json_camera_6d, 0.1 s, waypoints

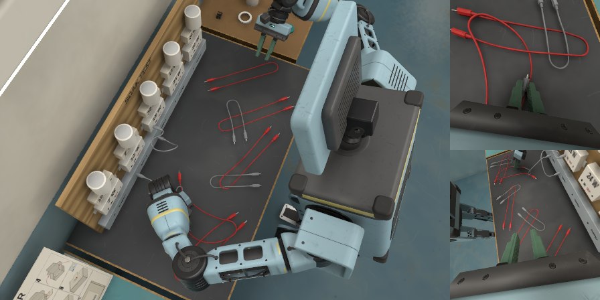R 130 -325 1381, -29 80 52, -89 -42 16, 24. L -139 261 1429, 29 67 68, -78 58 -24, 12. Base. Camera 1446, 1 -36 -93
{"right": {"position": [0.130, -0.325, 1.381], "rotation": [-0.347, 0.417, -0.840, -0.892, -0.423, 0.158], "gripper": 0.024}, "left": {"position": [-0.139, 0.261, 1.429], "rotation": [0.558, 0.459, -0.691, -0.777, 0.582, -0.241], "gripper": 0.012}, "base": [0.000, 0.000, 0.000]}

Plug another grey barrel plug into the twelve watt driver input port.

{"right": {"position": [0.129, -0.326, 1.380], "rotation": [-0.347, 0.417, -0.840, -0.892, -0.424, 0.158], "gripper": 0.024}, "left": {"position": [-0.137, 0.260, 1.431], "rotation": [0.555, 0.461, -0.693, -0.778, 0.583, -0.235], "gripper": 0.000}, "base": [-0.001, 0.000, 0.000]}
